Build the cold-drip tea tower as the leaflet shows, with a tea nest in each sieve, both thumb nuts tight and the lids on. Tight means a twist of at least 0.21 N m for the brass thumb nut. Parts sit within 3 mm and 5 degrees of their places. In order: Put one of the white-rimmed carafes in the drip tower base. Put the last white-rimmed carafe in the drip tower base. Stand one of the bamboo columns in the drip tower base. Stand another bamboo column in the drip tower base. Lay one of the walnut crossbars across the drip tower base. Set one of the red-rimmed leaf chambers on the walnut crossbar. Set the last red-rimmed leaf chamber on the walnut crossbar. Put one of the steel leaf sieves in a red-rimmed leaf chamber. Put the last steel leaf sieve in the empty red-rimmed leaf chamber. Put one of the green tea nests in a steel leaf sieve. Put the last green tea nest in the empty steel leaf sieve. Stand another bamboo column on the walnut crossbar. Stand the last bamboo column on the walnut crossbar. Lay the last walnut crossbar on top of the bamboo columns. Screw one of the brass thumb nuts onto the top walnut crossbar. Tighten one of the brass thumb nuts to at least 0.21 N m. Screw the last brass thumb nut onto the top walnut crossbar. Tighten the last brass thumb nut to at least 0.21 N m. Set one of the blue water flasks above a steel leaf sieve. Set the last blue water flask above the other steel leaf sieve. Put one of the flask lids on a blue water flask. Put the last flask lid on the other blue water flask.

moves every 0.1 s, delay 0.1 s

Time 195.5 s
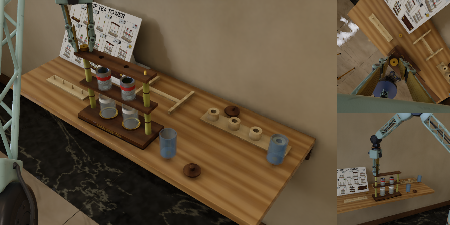C539 R424665542500600500598500522039e425514445

R500500500500460500500
R500499500500460500500
R500500500500460500500
R500500500500459500500
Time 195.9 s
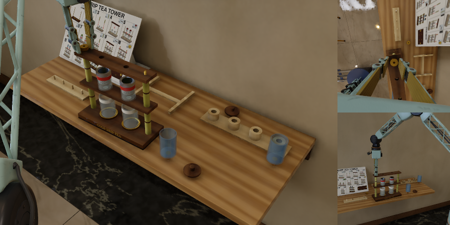C539 R424666542500600500567500574039e425513445

R500500500500459499500
R500500500500460499500
R500500500500460500500
R501500500499460500500
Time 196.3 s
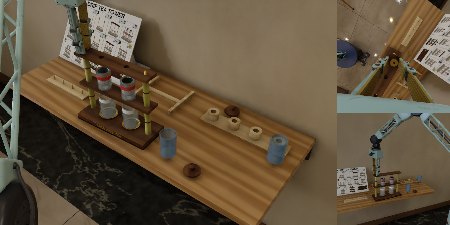C539 R423666542501600500512500599039e425513445

R500500500499460500500
R499500500500460500500
R500500500500459500500
R500500500500460500500
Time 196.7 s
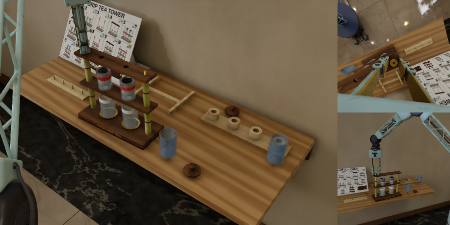C539 R424665542501600500453500588039e425514445

R500500500500460500500
R500500500500466500500
R500500500500482500500
R500501500500495500500
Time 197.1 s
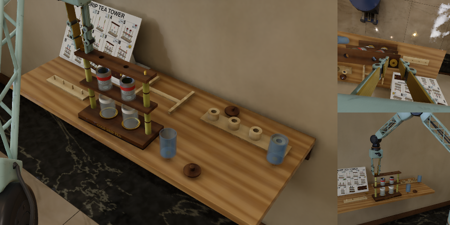C539 R424665542501600500416500554039e425514445

hold
R500499500500501500479
hold
hold
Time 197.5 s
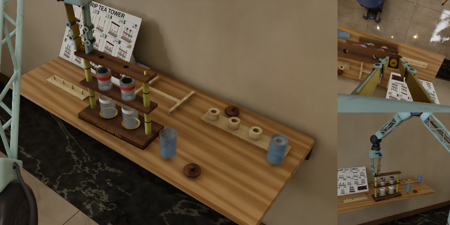C539 R424665542501600500414500551039e425514445

hold
hold
hold
hold
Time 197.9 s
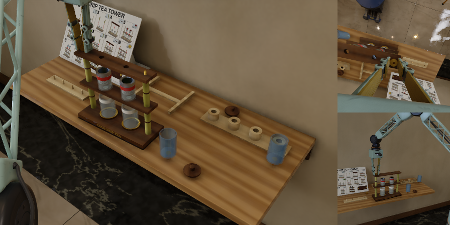C539 R424665542501600500414501551029e425514445

hold
R500500501500517500500
R500500501500534500500
R500500501501540500500
R500500500501541500500
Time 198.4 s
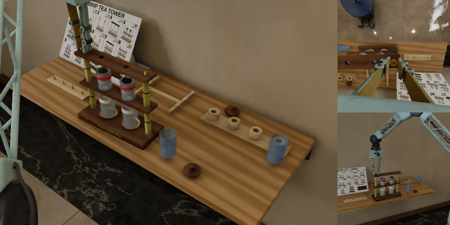C539 R424665542501600500434501576029e425514445

R500500500501541500500
R500500500500540501500
R500500500500540501500
R501500500500541500500
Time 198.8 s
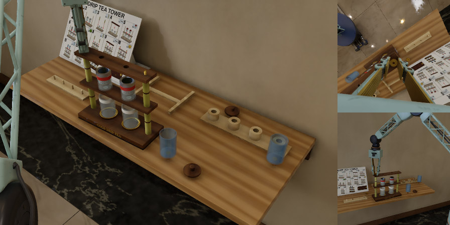C539 R424666542500600500498500600029e425514445

R501500499500541499500
R500500499500540500500
R500500499501540500500
R500500499500540500500
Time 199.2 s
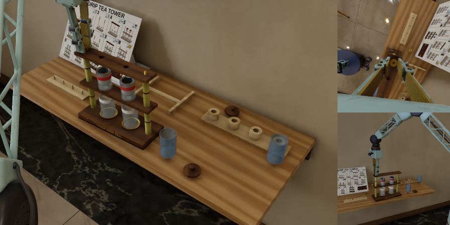C539 R424666542500600500556500583029e425514445

R500500499500540500500
R500500498500541500500
R500500498500541500500
R500500498499540500500
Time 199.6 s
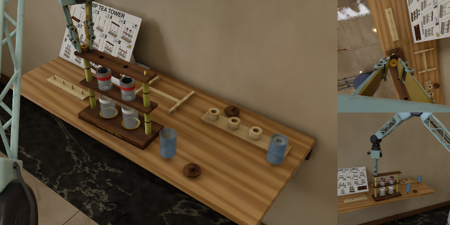C539 R424666542500600501594499535029e425513445

R500500498499540500500
R500500498499540500500
R499500498500540500500
R499500498500541500500
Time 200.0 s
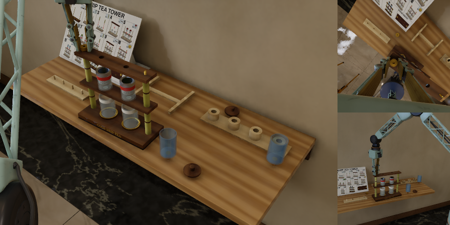C539 R424666542501600501597499475029e425514445

R499500498500541500500
R499500498499540501500
R499500498500540501500
R499500498500540501500
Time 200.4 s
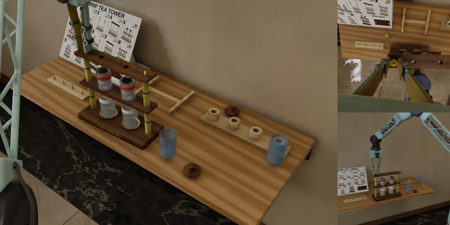C539 R424666542501600500564500423029e425514445

R498500499500540501500
R498500499500541501500
R498500499500541501500
R498500499500540500500
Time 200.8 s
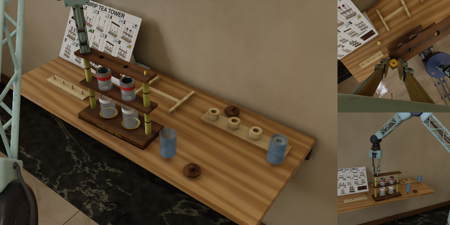C539 R424666542501600500515500401029e425514445

R498500499500540500500
R498500499500540501500
R498500500501540501500
R498500500501540501500
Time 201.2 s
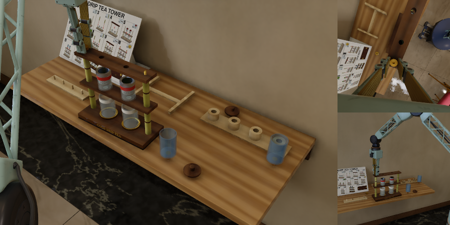C539 R424666542501600500449500414029e425514445

R498500500500541500500
R498500500500540500500
R498500500501540500500
R498500500501534501515
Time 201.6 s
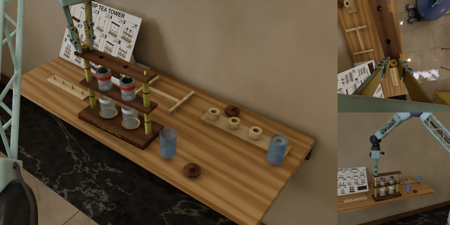C539 R424666542501600499412501452029e425514445

R499500500501518501510
R499500501500505500500
hold
hold
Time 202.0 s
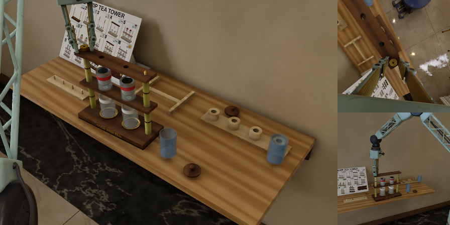C539 R423666542501600500403501475039e425514445

R500500499
hold
hold
hold
R500500500500483500500
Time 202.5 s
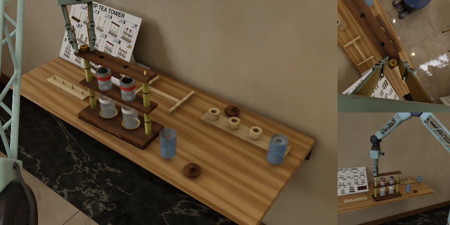C539 R424666542501600500403500475039e425514445

R500500500500466500500
R500500500500460500500
R500500500500460500500
R500500500500460500500
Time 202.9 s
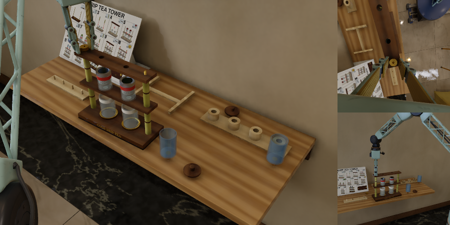C539 R424666542501600500426501433039e425514445

R500500501500461500500
R500500501500461500500
R500500500499460500500
R500500500499460500500
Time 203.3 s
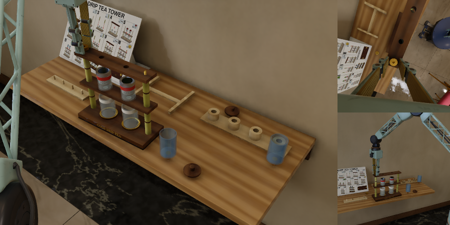C539 R424666542501600500469500405039e425514445

R500500500500461500500
R500500499500461500500
R500499499500460500500
R500500501500460500500
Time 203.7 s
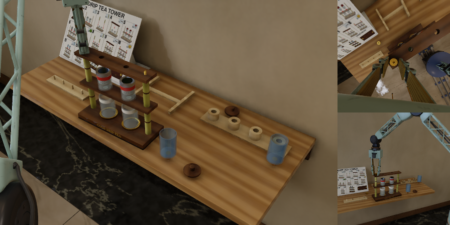C539 R424666542501600500536500407039e425514445

R500500500500461500500
R500500500500461500500
R500500500500461500500
R500500500499460500500
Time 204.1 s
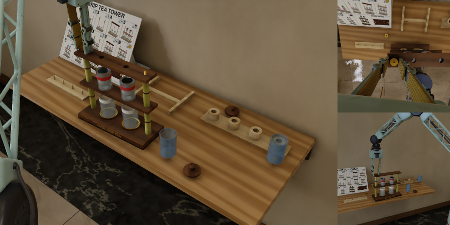C539 R424666542500600500578500438039e425514445

R500500500499460500500
R500500500500461500500
R500500500500461500500
R500500500500461500500
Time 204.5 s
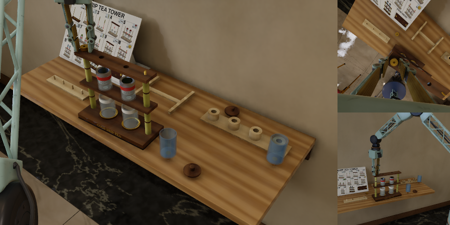C539 R424666542500600500600500493039e425514445

R500500500500460500500
R501500500500460500500
R500500500500461500500
R500500500500461500500
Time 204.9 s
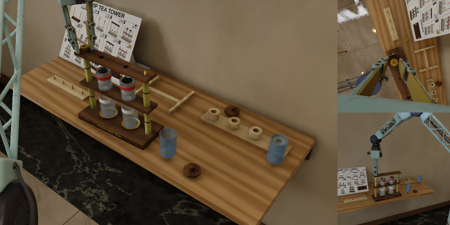C539 R424666542500600500582500557039e425514445

R500500500500463500500
R500500500500477500500
hold
hold
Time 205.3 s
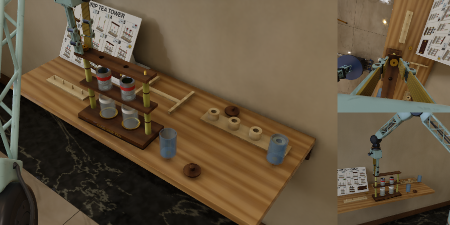C539 R424666542500600500550500586039e425514445

R500500500500500500479
hold
hold
hold
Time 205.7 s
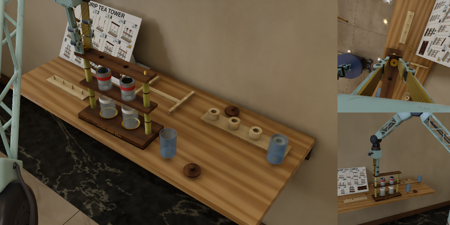C539 R424666542500600500550500587030e425514445

R500500499500503500500
R500500499500517500500
R500500499500532500500
R499500499500539500500
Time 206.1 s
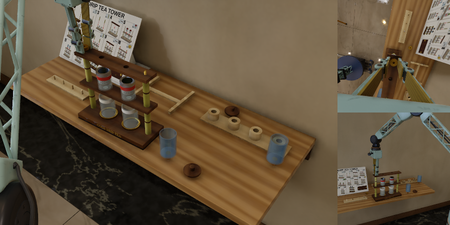C539 R424666542500600500559500581029e426514445

R499500499500540500500
R499500499500540500500
R500500499500540500500
R500500499500539500500
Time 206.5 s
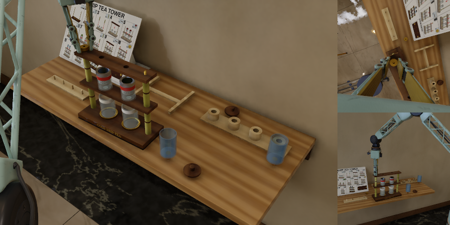C539 R424666542500600500594500534029e425514445

R499500499500540500500
R499500499500540500500
R499500499500540500500
R499500499500540500500
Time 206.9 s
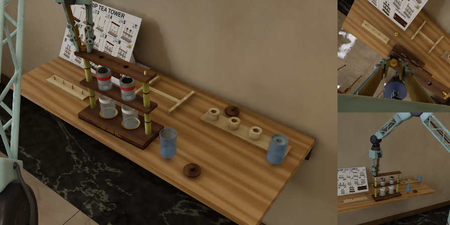C539 R424666542500600500595500469029e425514445

R499500499500540500500
R499500499500539500500
R499500499500540500500
R499500499500540500500
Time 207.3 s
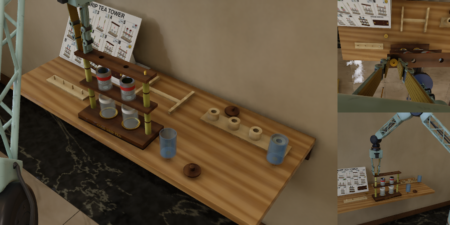C539 R424666542501600500567500426029e425514445

R499500499500540500500
R499500499500540501500
R499500499500540501500
R499500499500539500500
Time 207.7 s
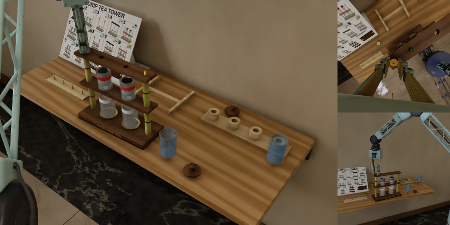C539 R424666542501600500506500400029e425514445

R499500499500540500500
R499500499501540500500
R499500499501540501500
R499500500501540500500
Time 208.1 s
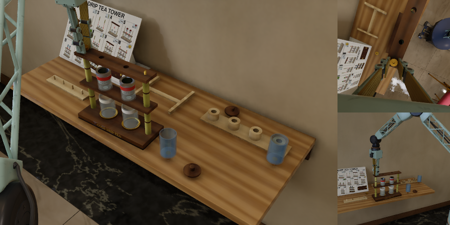C539 R424666542501600500449501414029e425514445

R499500500500538500500
R499499499500524500500
hold
R500499499500501500500
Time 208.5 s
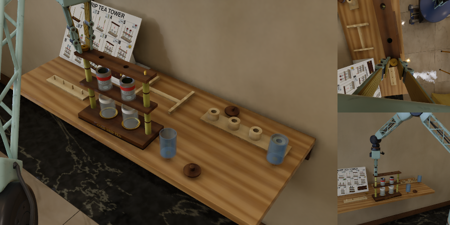C539 R424666542501600500418501442028e425514445

hold
hold
R500499499500510500500
R500499499500519500500
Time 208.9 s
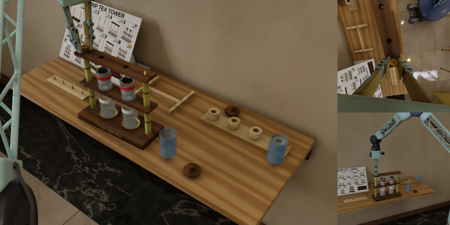C539 R424666542501600500418501443027e425514445

R499499499500523500500
R499499499500522500500
R499499499500515500500
hold
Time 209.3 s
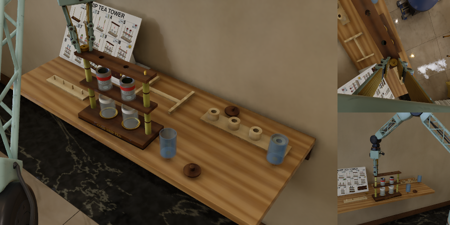C539 R424666542501600500404501472027e425514445

hold
R500499499500502501517
hold
hold
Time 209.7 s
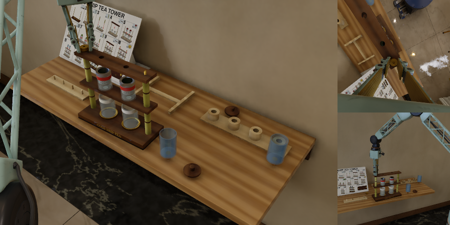C539 R424666542500600500404500474030e425514445

R499500500
hold
hold
hold
R500494500
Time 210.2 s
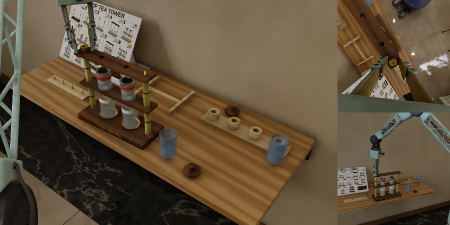C539 R424666542500600500403500475044e425514445

R500485500500499500500
R501471501500493500500
R501462503500486500500
R502460508499480500500
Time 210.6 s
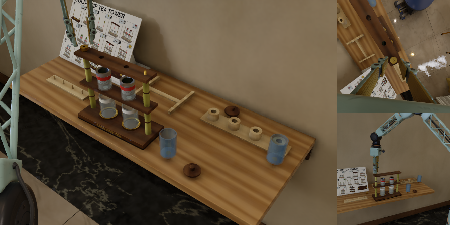C539 R424655542500600501406500465044e426509441

R503465516499478500500
R504485526499478500500
R506505533499478500503
R507524539500475500500
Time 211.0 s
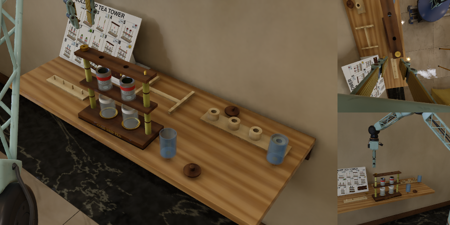C539 R425646550500600500420500439044e426510442

R507536539500472500504
R506545535501470500500
R505550530502470500500
R505552524502471500500
